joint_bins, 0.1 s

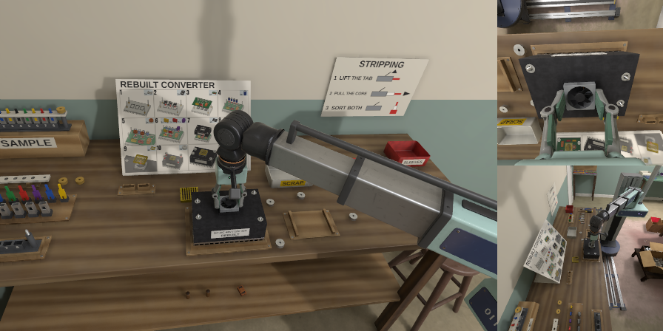R joints 37 92 142 141 0 -92 52, 643 -445 111, 0 0 -100, 100 1 0, 49. Torso joints 660. Base. Camera 742 155 753, -18 -74 -64, -98 15 9

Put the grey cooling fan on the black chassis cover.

128 128 128 128 128 128 128 169 128 128 128 128
